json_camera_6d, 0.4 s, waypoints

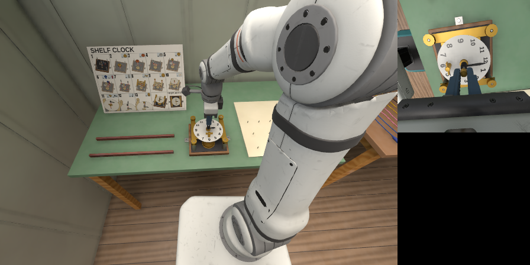R 42 -50 658, 0 61 80, 0 -80 61, 12. Camera 625, 0 -60 -80
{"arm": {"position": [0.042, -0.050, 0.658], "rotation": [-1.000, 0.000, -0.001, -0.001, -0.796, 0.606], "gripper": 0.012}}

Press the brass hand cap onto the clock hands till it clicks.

{"arm": {"position": [0.042, -0.047, 0.663], "rotation": [-1.000, 0.000, -0.002, -0.002, -0.796, 0.605], "gripper": 0.000}}
